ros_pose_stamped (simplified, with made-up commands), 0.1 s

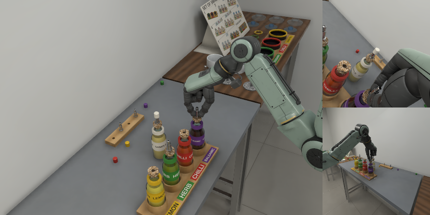R 450 39 189, 4 3 -100, 90 44 5, 0, tips 20 42 148, 22 68 150, 8 54 76, -13 52 67. Base. Camera -27 702 810, 56 -58 -59, -75 -66 -6
pose: {position: {x: 0.4505, y: 0.0388, z: 0.1895}, orientation: {x: 0.528, y: 0.849, z: 0.022, w: 0.009}}
gripper: {position: 0.0000}
thumb: {thumb_x: 0.0202, thumb_y: 0.0422, thumb_z: 0.1480}
index: {index_x: 0.0221, index_y: 0.0675, index_z: 0.1499}
middle: {middle_x: 0.0085, middle_y: 0.0544, middle_z: 0.0759}
ring: {ring_x: -0.0135, ring_y: 0.0516, ring_z: 0.0673}
base: {forward: 0.0000, left: 0.0000, turn_left: 0.000}

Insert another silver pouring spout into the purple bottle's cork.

pose: {position: {x: 0.4505, y: 0.0388, z: 0.1797}, orientation: {x: 0.529, y: 0.849, z: 0.021, w: 0.008}}
thumb: {thumb_x: 0.0222, thumb_y: 0.0534, thumb_z: 0.1448}
index: {index_x: 0.0238, index_y: 0.0560, index_z: 0.1460}
middle: {middle_x: 0.0084, middle_y: 0.0545, middle_z: 0.0759}
ring: {ring_x: -0.0135, ring_y: 0.0512, ring_z: 0.0675}
base: {forward: -0.0001, left: 0.0000, turn_left: 0.000}
